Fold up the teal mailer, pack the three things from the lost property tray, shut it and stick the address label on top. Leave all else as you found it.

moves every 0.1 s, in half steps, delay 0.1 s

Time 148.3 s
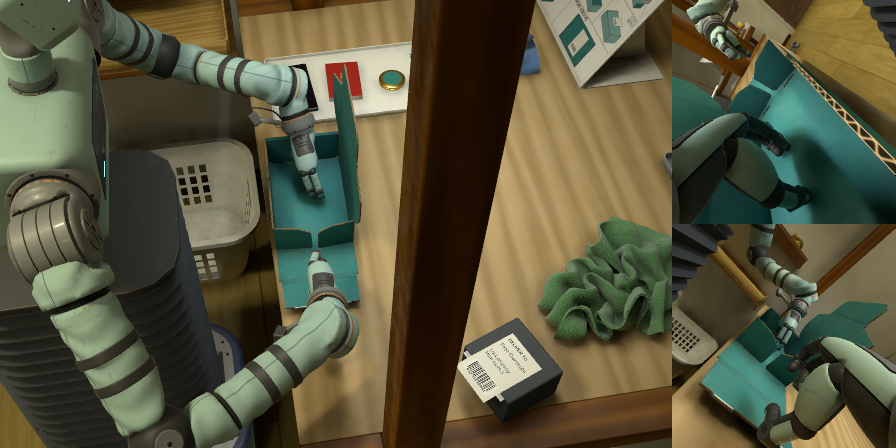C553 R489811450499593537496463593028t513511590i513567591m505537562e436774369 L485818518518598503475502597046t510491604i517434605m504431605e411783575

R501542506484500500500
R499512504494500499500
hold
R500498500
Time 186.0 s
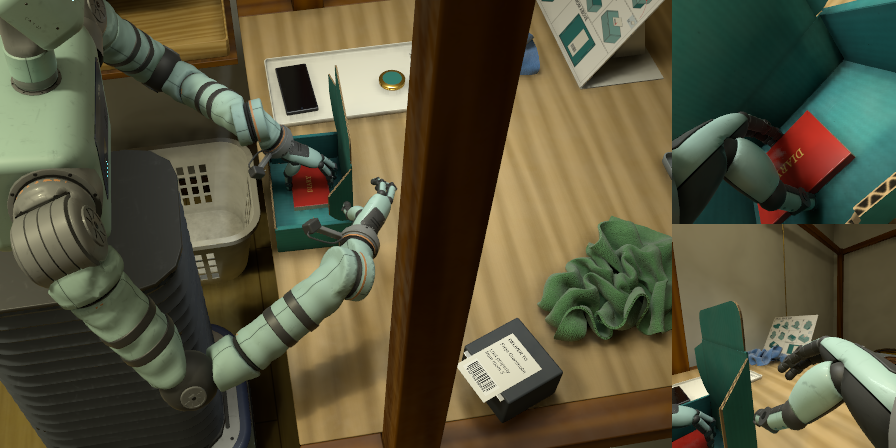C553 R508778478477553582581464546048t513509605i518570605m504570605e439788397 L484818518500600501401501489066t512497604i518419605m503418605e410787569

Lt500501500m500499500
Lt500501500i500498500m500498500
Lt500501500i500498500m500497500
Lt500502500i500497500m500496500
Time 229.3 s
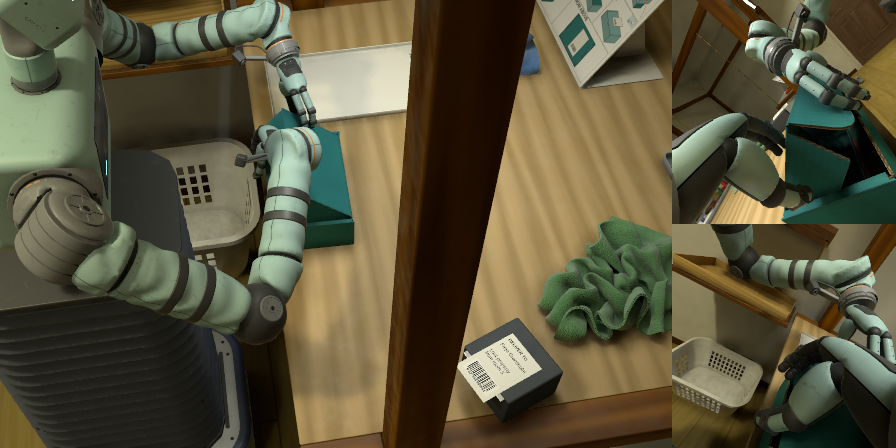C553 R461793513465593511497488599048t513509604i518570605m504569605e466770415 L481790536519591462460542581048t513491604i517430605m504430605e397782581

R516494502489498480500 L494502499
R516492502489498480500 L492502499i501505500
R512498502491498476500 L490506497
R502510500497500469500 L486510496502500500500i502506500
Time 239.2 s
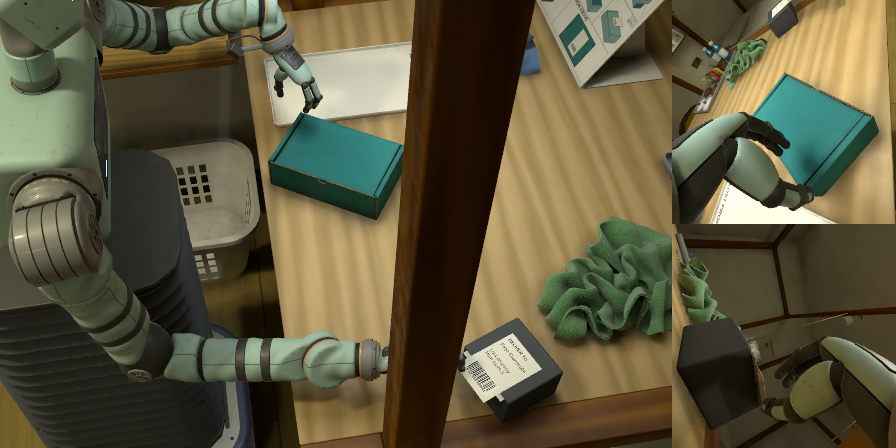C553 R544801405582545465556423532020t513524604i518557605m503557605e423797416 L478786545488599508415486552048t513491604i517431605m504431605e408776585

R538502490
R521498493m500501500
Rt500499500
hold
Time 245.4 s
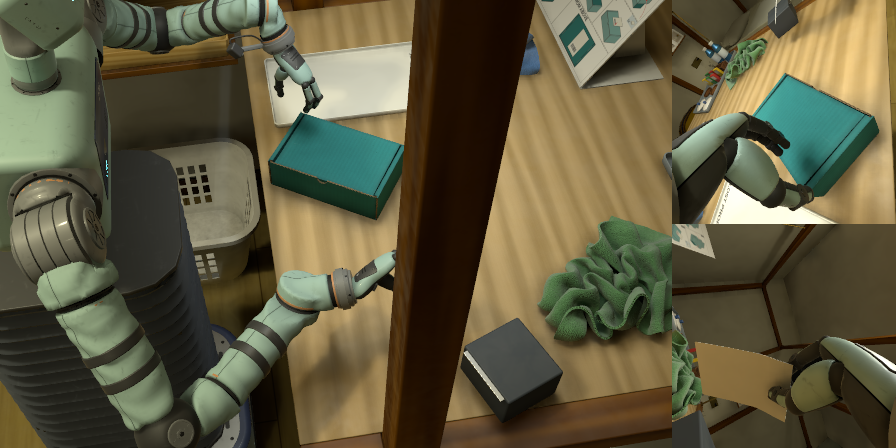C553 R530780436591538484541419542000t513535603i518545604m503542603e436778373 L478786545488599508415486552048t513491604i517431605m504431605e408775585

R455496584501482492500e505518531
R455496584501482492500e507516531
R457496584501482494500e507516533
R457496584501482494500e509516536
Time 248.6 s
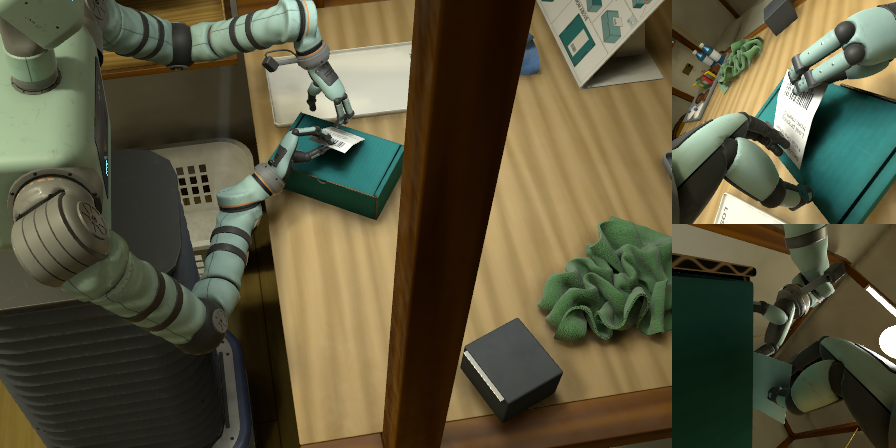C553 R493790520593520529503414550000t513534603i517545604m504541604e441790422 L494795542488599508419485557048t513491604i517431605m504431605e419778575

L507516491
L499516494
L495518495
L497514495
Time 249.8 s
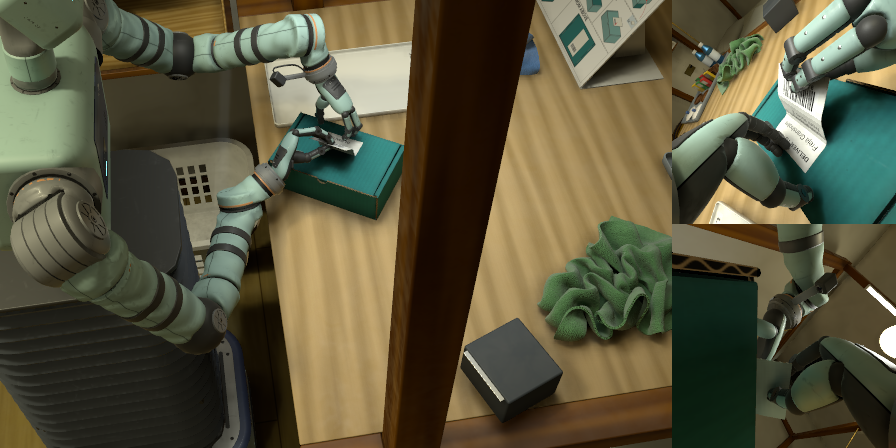C553 R493790520593520530503414550000t513533604i517543604m504543605e441790422 L497800540490599507419487557047t513491604i518432605m503430605e419781572

Rt500498500i500503500m500502500
Rt500497500i500504500m500503500
Rt500496500m500503500 Li501496500m501500500
hold
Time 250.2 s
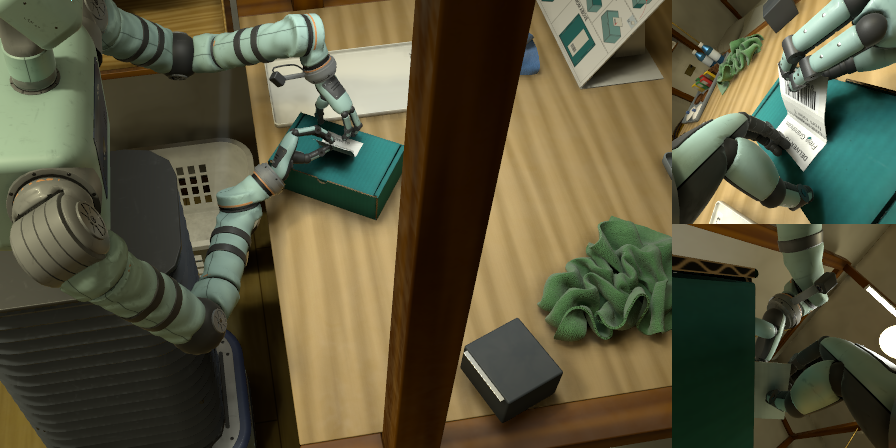C553 R493790520593520529503414550004t513530604i517546604m504546605e441790422 L496800540490599507419487557048t513491604i518431606m503430605e419781572

Rt500497500
Li501496500
hold
Li501495500m500501500
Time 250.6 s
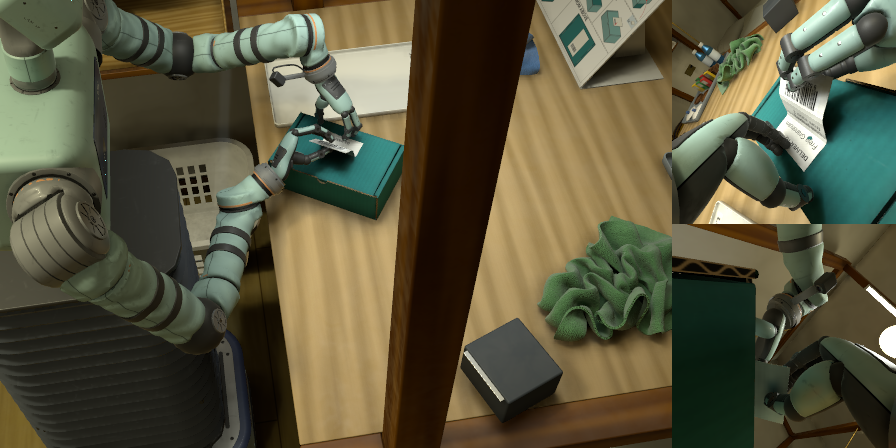C553 R493790520593520529503414550008t513527604i517548604m504548605e441790422 L496800540490599507419487557048t513491604i518431605m504430605e419781572

R493498493
R484498485
R476498482 Lm499501501
R473500480t500502500i500501501m500502500
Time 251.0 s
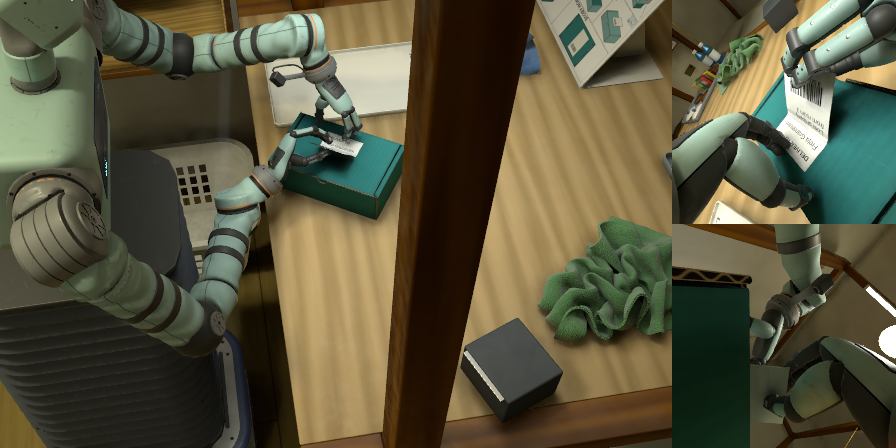C553 R492791519593520529503414550010t513525604i517548604m504548605e440791421 L496800540490599507419487557048t513491604i518431605m504430605e419781572

R473500480i500503501m500504500 Li500495501
R475500480i501503501
R481494465i501503501 Li500496500
R491478438
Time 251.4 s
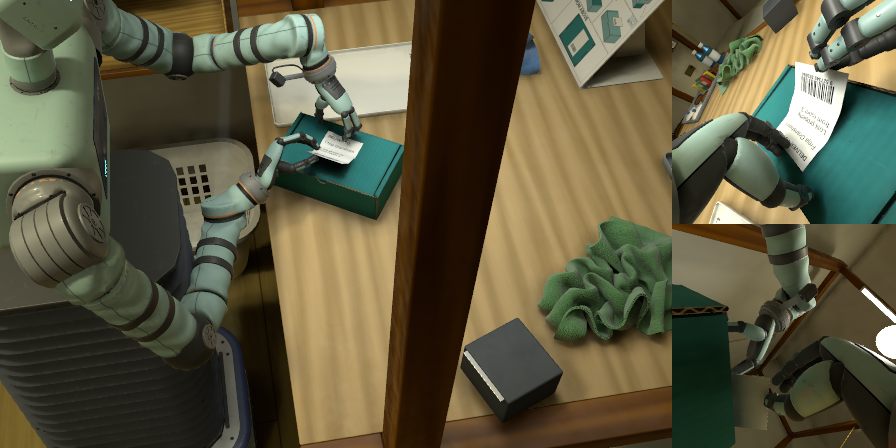C553 R485791514593520529503414550011t513527604i517550605m504551605e436793413 L496800539490599508419487557048t513491604i518430606m503430606e419781572

R503466417e507488418
R515458415
R522456420 Li500496500m501500500
R526454423t500499501
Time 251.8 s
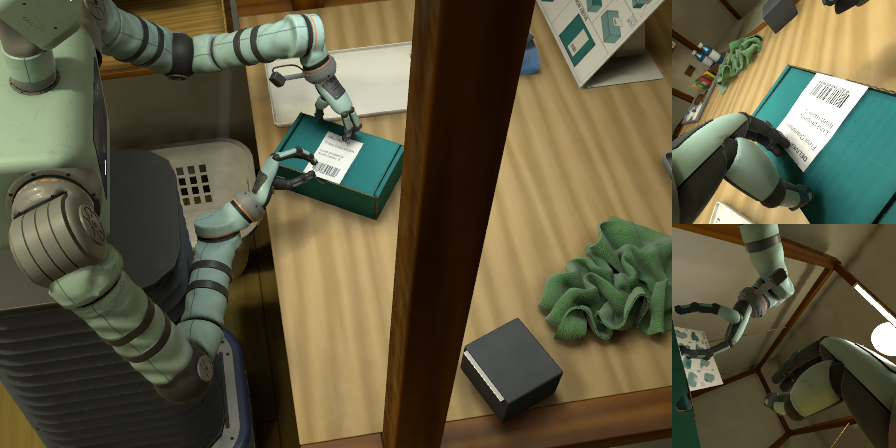C553 R486785499593521530503414550012t513527604i518552605m504552605e437790400 L496800539490599508419487557048t513491604i518430605m503431605e419781572

R521462441
R510480473
R501492494
Li500496500m500499500
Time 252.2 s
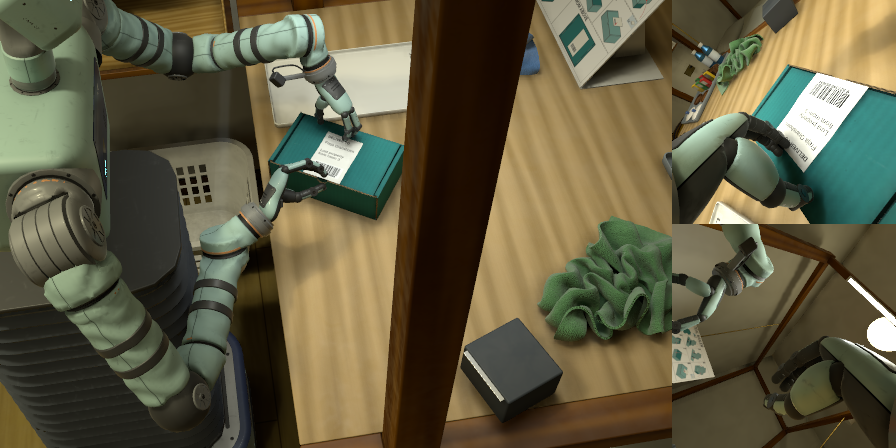C553 R490778487593520530503414550013t513526605i518552605m504552605e438786388 L496800539490599508419487557048t513491604i518430605m504431605e419781572

hold
hold
hold
R502500500
hold
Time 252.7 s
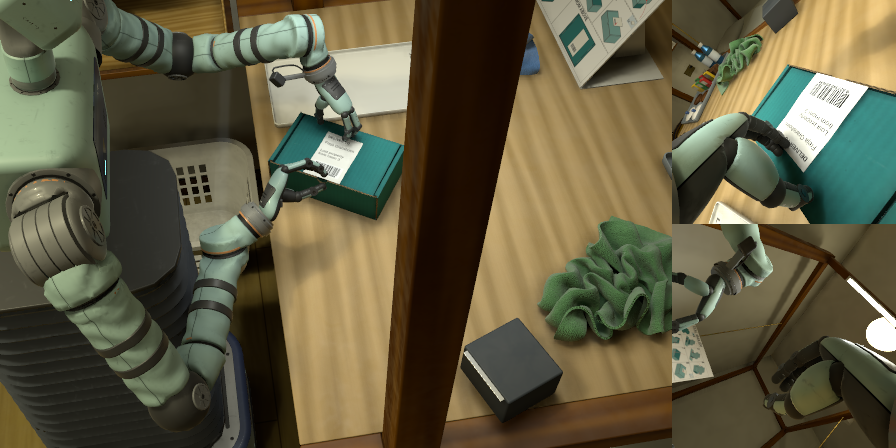C553 R490778487593520530503413550013t513526605i518552605m504552605e438786388 L496800539490599508419487557048t513491604i518430605m504431605e419781572

hold
hold
R497510508500490510500t500496500i500505500m499505501
R495524517503480521500 Li499497500
R495530521504476525500e519488495 Lm500498500
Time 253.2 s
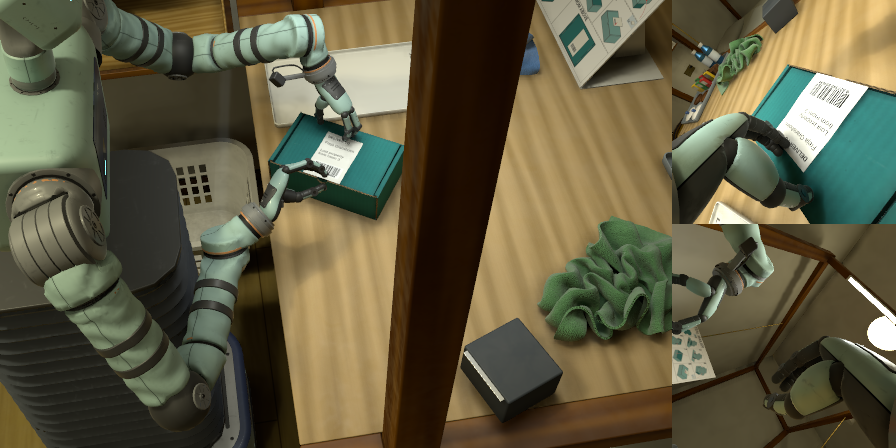C553 R490779488592523532504414550014t513525605i518552606m504552605e438786388 L496800539490599508419487557048t513491604i518430605m504430605e419781572

R494530523504476525500m500502500e521486495 Lm500498501
R494530523504476525500e519488497
R495530521502476525500e518488499 Li500497501
R495532521502476525500e518488501
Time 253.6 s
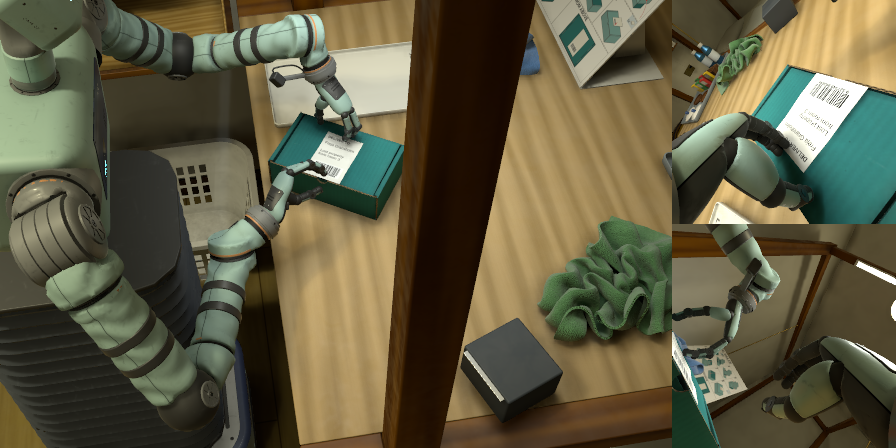C553 R488788494577539551512413548022t513522605i518557606m503557605e443783387 L496800539490599508419487557048t513491604i517430605m503430605e419781572

R496530524505478523500e519490505
R496532526504478525500
R499532530502476525500
R507534544503480521500 Li500497500
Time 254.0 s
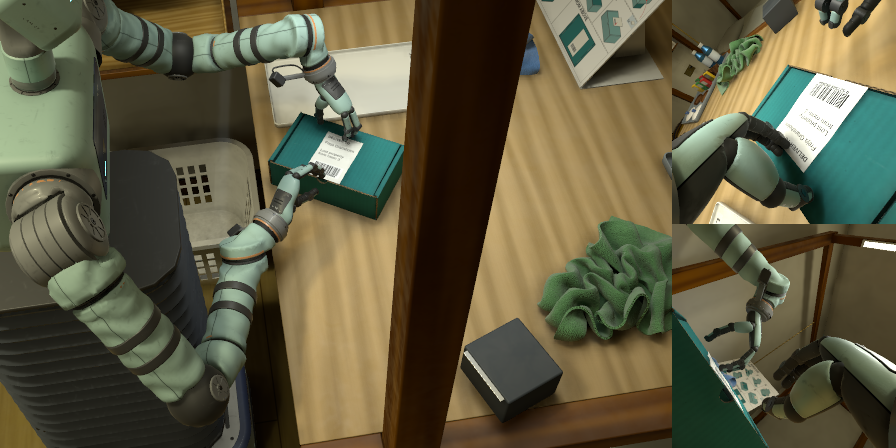C553 R487795499562548562519414548022t513522605i518557606m503557605e446782388 L496800539490599508419487557048t513491604i517430606m504430606e419781572

R512534550502484516500
R507520533
Li501497499m500498500
R500498500
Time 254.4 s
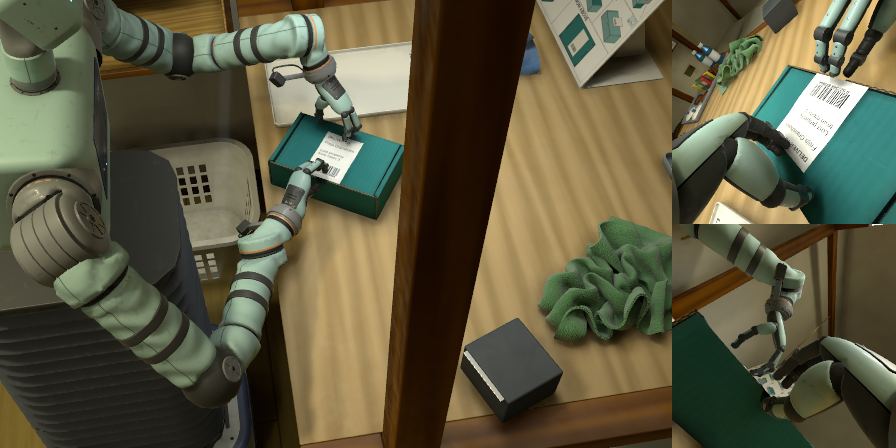C553 R488802508548554569523416550022t513522605i518557606m503557605e449782396 L496800539490599507419487557048t513491604i518430606m504430606e419781572

hold
R500496500
R503496505
R507496507
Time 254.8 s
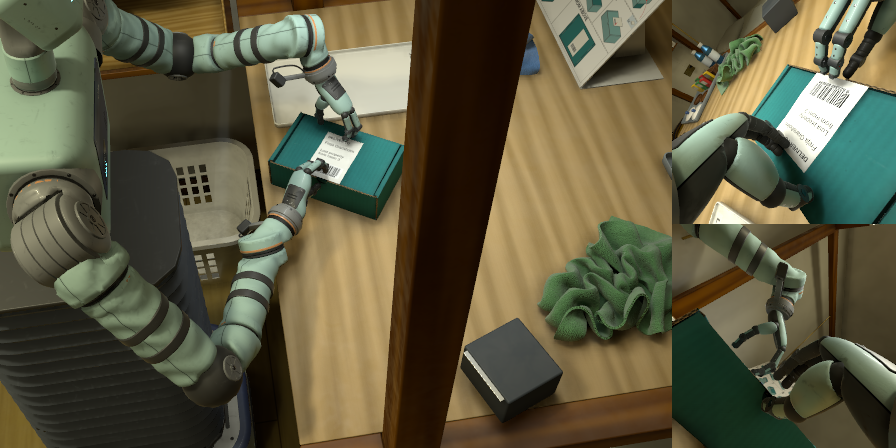C553 R489802508548554569523416550022t513522605i518557606m503557605e450782396 L496800539490599508419487557048t513491604i518430605m504430605e419781572

R507496507
R505496507 Li500498501
hold
R501496504t500501499 Lm499498501
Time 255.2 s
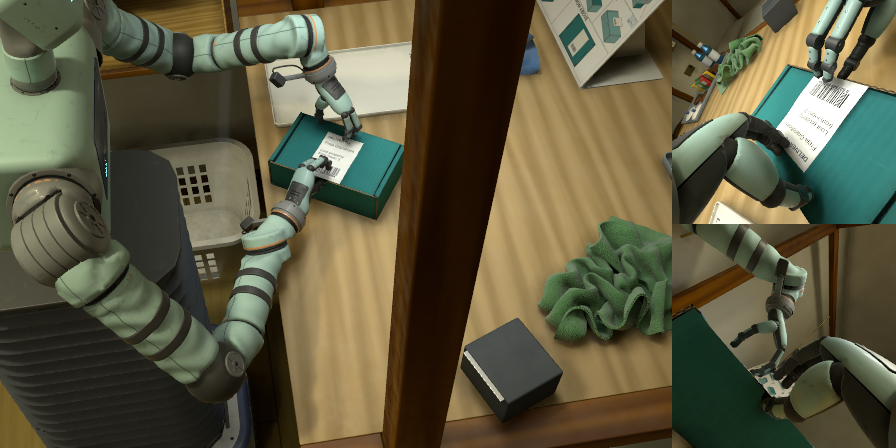C553 R490801510548554569523416550023t513521605i518557606m503557605e450782397 L496800539490599508419487557049t513491604i518430605m504430605e419781572

R502494502
R500492502
R499492504
R501490504t501504500
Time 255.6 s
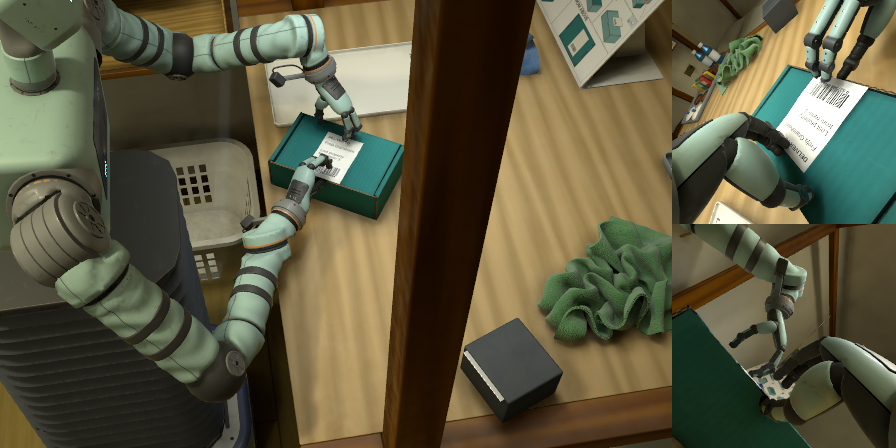C553 R490800510548554569523416550025t512519605i518557606m503557605e451781398 L496800539490599508419487557048t513491604i518430605m503430605e419781572

R501488506t501505499 Lm500499500
R501490506t500501500
R505490509t501502500
R505490509
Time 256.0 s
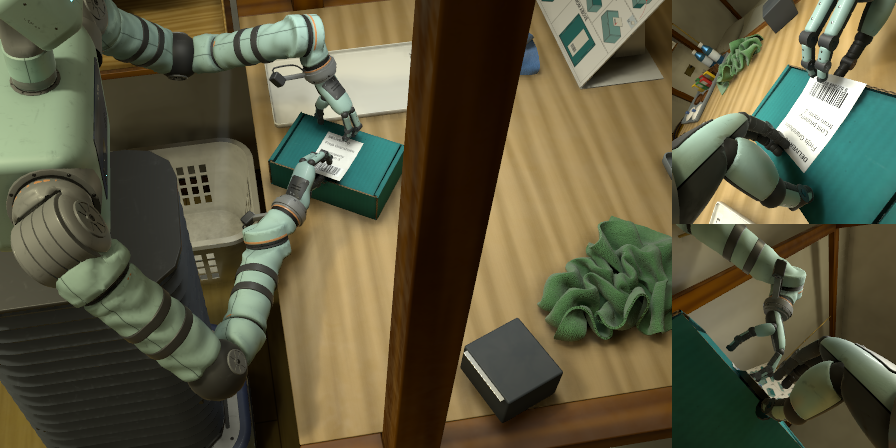C553 R491799511548554569523416550022t513522604i518557606m503557605e452781399 L496800539490599508419487557048t513491604i518430605m503430605e419781572

Lm500499501
R500496502
hold
hold
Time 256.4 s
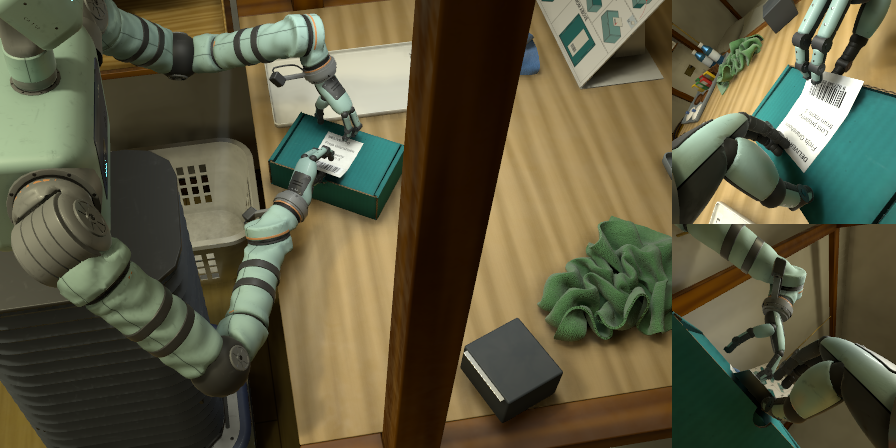C553 R491798513548554569523416550022t513522605i518557606m503557605e452781399 L496800539490599508419487557048t513491604i518430606m503430605e419781572

R501494506e509494505
R504490511
R506492513 Li501498500
R504492513
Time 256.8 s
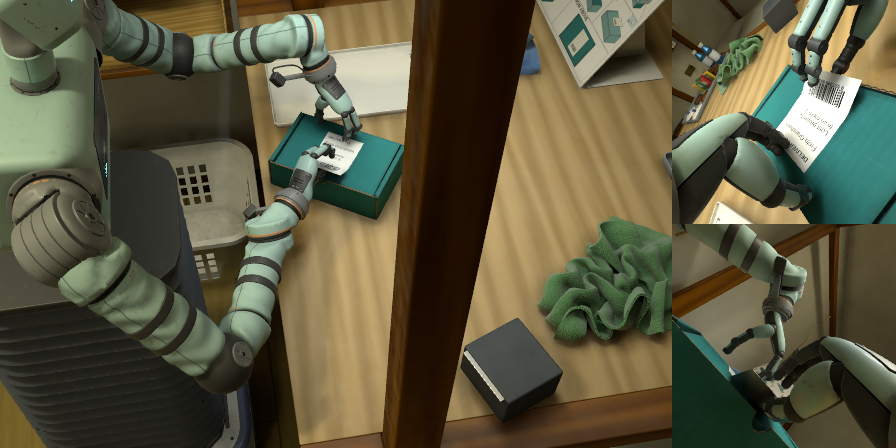C553 R492797514548554569523416550022t513522605i518557606m503557605e454780400 L496800539490599508419487557048t513491604i518430606m503430605e419781572

hold
R500496500
Lm500499500
hold
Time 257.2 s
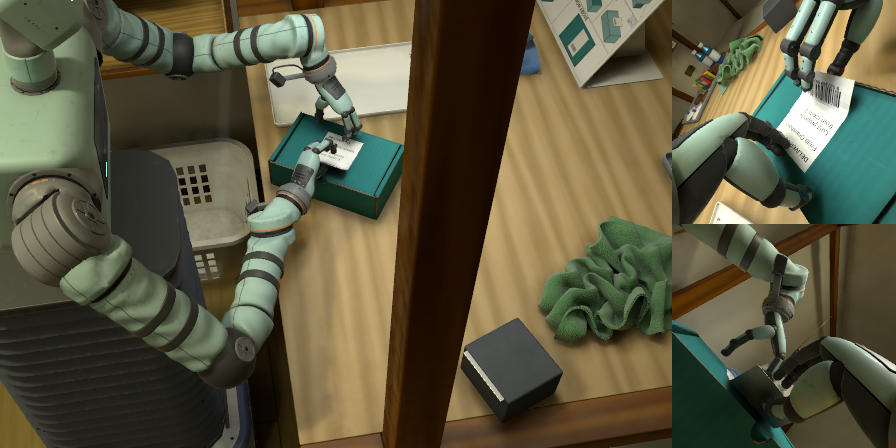C553 R493796515548554569523416550022t513522605i518557606m503557605e454780402 L496800539490599508419487557048t513491604i518430605m503430605e419781572

Rt500503500i500496500m500497500
Rt500505500i500494500m500495500 Li500498500
Ri500494500m500495500
Rt499505500i500494500m500494500
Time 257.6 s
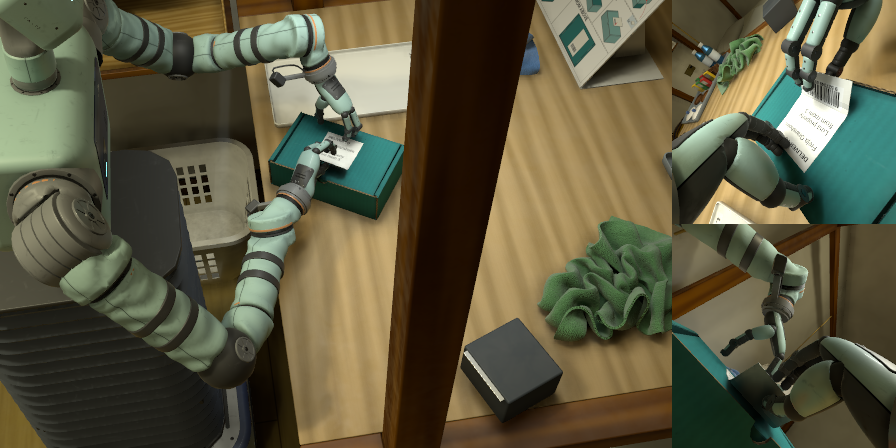C553 R493796515548554569523416550015t513525605i518553606m503554606e454780402 L496800539490599508419487557049t513491604i518430605m503430605e419781572

Rt499505500i500494500m500494500 Lm500500501
Rt500505500i500494500m500494500
Rt500505500i500493500m500494500
Rt500505500m500494500
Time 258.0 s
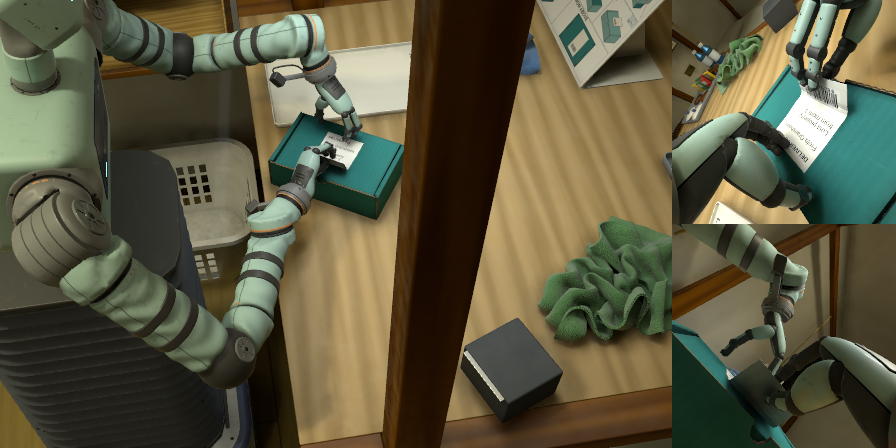C553 R493796515548554569523416550003t513531605i518546606m503547606e454780402 L496800539490599508419487557048t513491604i518430605m503430605e419781572

Rt500506500
Rt500506498i499496498m500499499
Rt501513494i499491496m500497497 Lm501500500
Rt502519491i498487494m501495496
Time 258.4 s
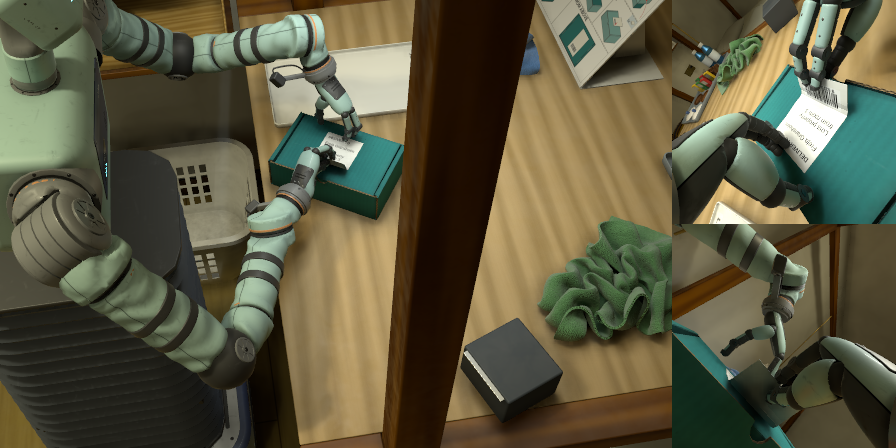C553 R492796515548554569523416550000t513532605i518543606m503544606e454780402 L496800539490599508419487557048t513491604i518430605m503430605e419781572

Rt503520491
Rm501495497
hold
Rt503519492 L498500502
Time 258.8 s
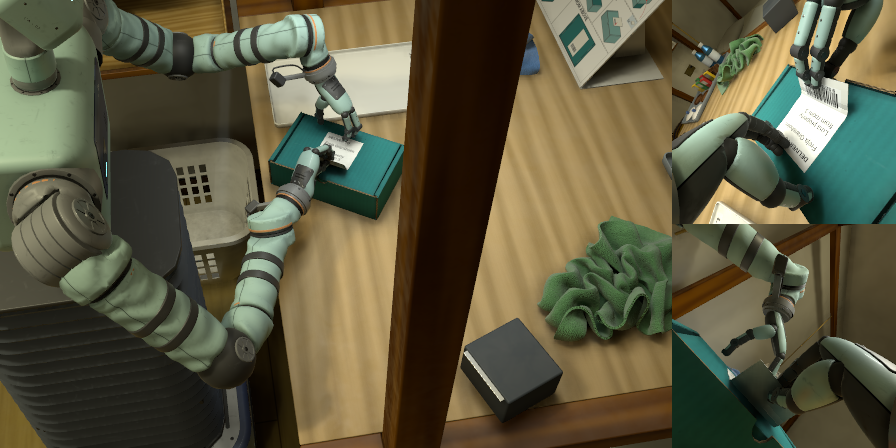C553 R492797515548554569523417550000t512533604i514542605m504543604e454780402 L496800539490599508419487557048t513491604i518430605m504430605e419781572

L498492502i500499500m500500501
L480486499e493500503
L448480496i500501500m499500500e470506512
L428488495e453510519
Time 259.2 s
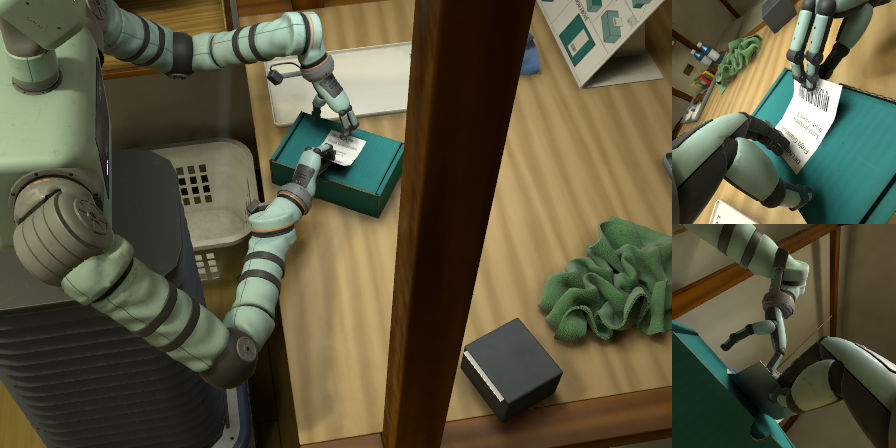C553 R493796516548554569523416550000t512534604i514542605m504543604e454780402 L492798539489599508419486557049t513491604i518429605m504430606e416781573

L424502494500498500500i500501500e445514516
L442514495e452514507
L474518496500500502500e474512496
R500498500i502488495 L494516499
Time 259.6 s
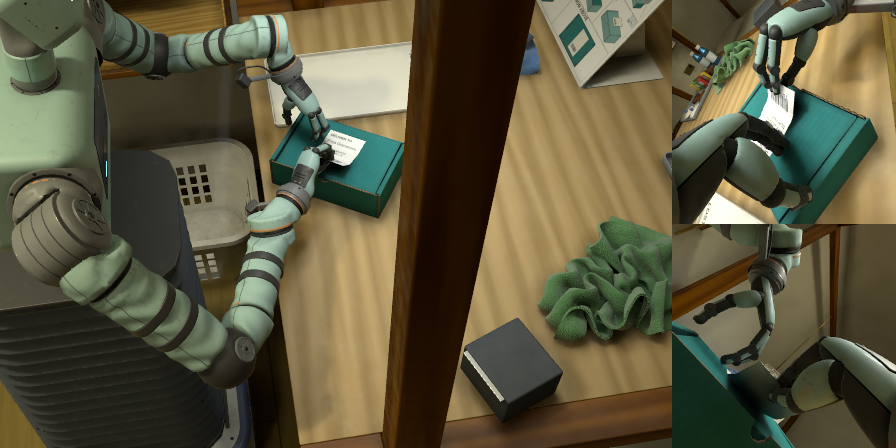C553 R492796515548554569523416550000t512534604i514542605m504543604e454780402 L480800539489599508418487556048t513491604i518430605m503430605e406784575

L498508500
R500496500
R500492502
R500490502i500489495m499496498 Lm501499501
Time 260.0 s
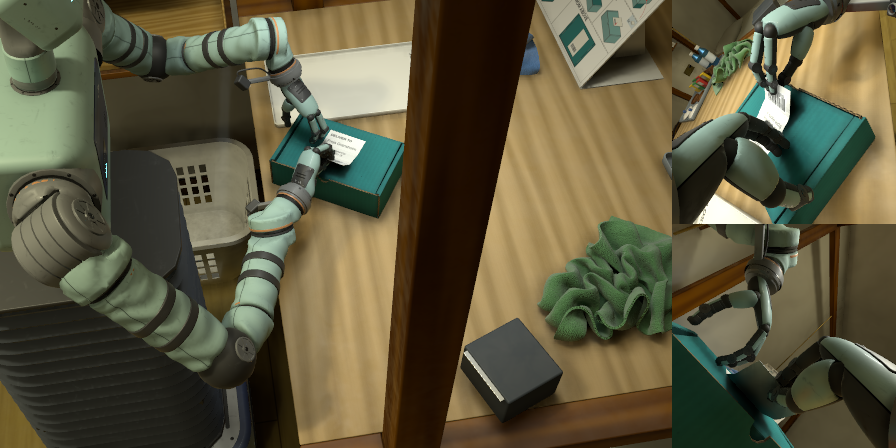C553 R493796516548554569523416550000t513534604i517541605m504543604e455780402 L480801538490599508418487556048t513491604i518430605m503431605e406785575

R499488504
R501488504
R501488504t502519492i499491496m500497499 Lm501498501
R499490504
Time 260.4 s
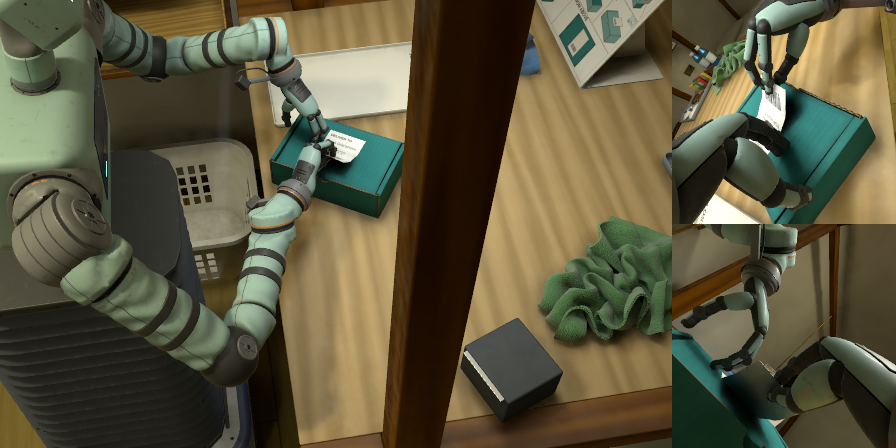C553 R493794516548554569523416550000t513534604i518541605m503543604e456779402 L480801538490599508418487556048t513491604i518430605m503431605e406785575

hold
Li500500501
Lm501498502
hold
R500494502 Lm501497501
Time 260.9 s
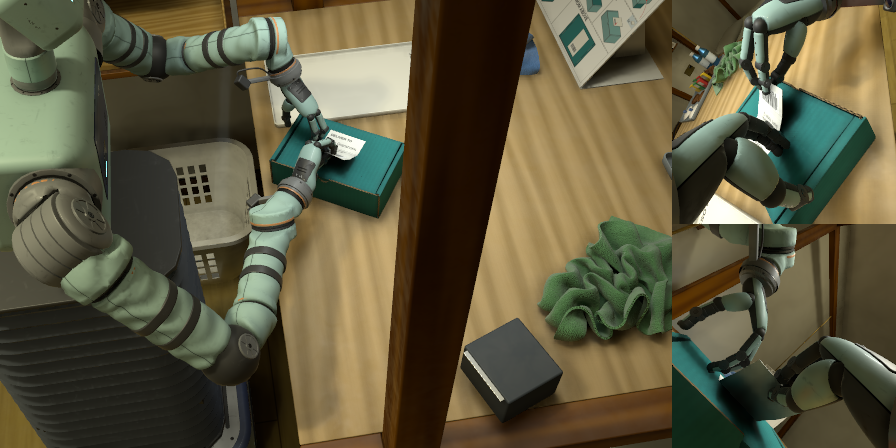C553 R493793517548554569523416550000t513535604i519542605m503543605e456779403 L480800538490599508418487556048t513491604i518431606m503431605e406785575

R501486506 Li500499500m501497501
R502482510
R502482510
R501484506
